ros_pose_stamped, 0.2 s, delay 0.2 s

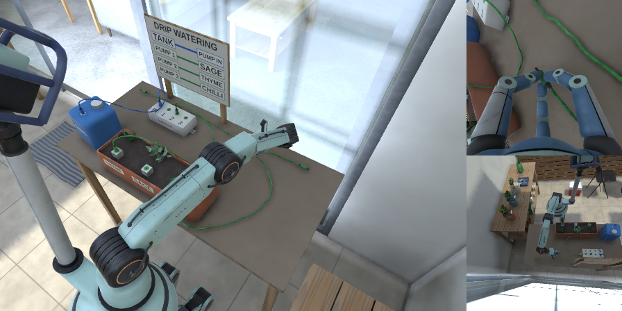R 622 18 833, -7 71 -70, 7 -70 -71, 10, tips 0 -15 147, 12 1 144, -12 2 145. Base. Camera -136 -432 1855, 53 35 -77, 55 -83 0
pose: {position: {x: 0.6218, y: 0.0180, z: 0.8330}, orientation: {x: -0.921, y: -0.045, z: 0.019, w: 0.387}}
gripper: {position: 0.0103}
thumb: {thumb_x: 0.0000, thumb_y: -0.0154, thumb_z: 0.1474}
index: {index_x: 0.0117, index_y: 0.0010, index_z: 0.1440}
middle: {middle_x: -0.0121, middle_y: 0.0022, middle_z: 0.1448}
base: {forward: 0.0000, left: 0.0000, turn_left: 0.000}

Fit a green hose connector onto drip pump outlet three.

pose: {position: {x: 0.6100, y: 0.0210, z: 0.9071}, orientation: {x: -0.962, y: -0.156, z: 0.032, w: 0.222}}
gripper: {position: 0.0000}
thumb: {thumb_x: 0.0000, thumb_y: -0.0132, thumb_z: 0.1467}
index: {index_x: -0.0058, index_y: -0.0029, index_z: 0.1342}
middle: {middle_x: 0.0049, middle_y: -0.0019, middle_z: 0.1357}
base: {forward: 0.0000, left: -0.0001, turn_left: 0.000}
